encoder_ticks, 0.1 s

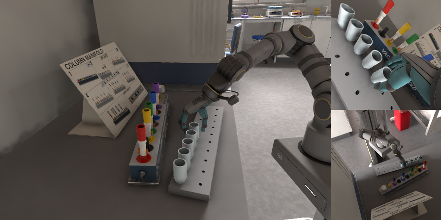R joints -91 -53 -80 121 -81 51 49, 480 -60 61, 0 0 -100, 100 -8 0, 40, tips 13 11 105, 20 65 106, 6 62 106. Torso joints 458. Base. Camera 614 532 431, -7 -89 -44, -99 10 -4
1013,1444,1134,3428,1130,2624,2600,40,13,11,105,20,65,106,6,62,106,458,0,0,2048

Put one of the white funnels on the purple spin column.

1011,1444,1131,3428,1127,2622,2602,31,13,15,105,20,59,106,6,56,106,458,0,0,2048
